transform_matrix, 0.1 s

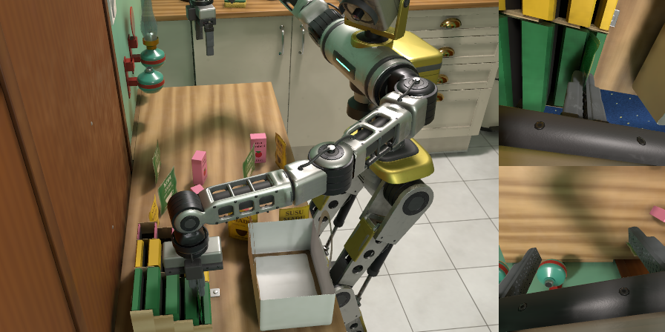R 380 -350 308, 0 0 -100, 0 100 0, 110. L 595 367 98, -4 1 -100, -98 22 4, 2. Base. Camera 732 1103 949, -26 -77 -59, -95 32 0
right matrix: -1.000 0.000 -0.002 0.380 0.000 1.000 -0.001 -0.350 0.002 -0.001 -1.000 0.308; gripper: 0.110
left matrix: -0.217 -0.975 -0.042 0.595 -0.976 0.217 0.010 0.367 0.000 0.043 -0.999 0.098; gripper: 0.002
base: 0.000 0.000 0.000

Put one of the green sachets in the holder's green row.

left matrix: -0.217 -0.975 -0.042 0.595 -0.976 0.217 0.010 0.367 -0.001 0.043 -0.999 0.098; gripper: 0.027
